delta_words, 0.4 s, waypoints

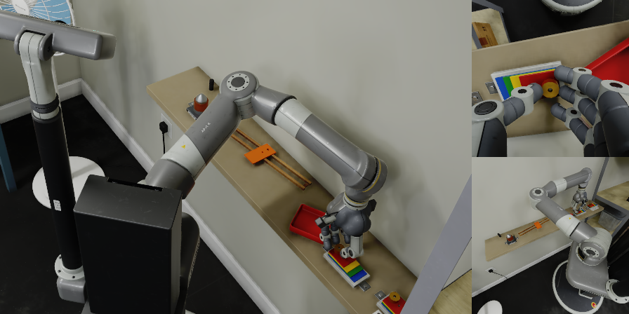R 376 1332 985, 0 100 0, -39 0 92, 22, tips 0 -23 176, 30 13 176, 0 22 179, -30 12 176. Base. Camera 2268, 6 72 69, 100 -8 0

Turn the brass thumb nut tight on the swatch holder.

R left 3 ccw 32 open 10t500494500i500510502m500505500r500511502 B500500500
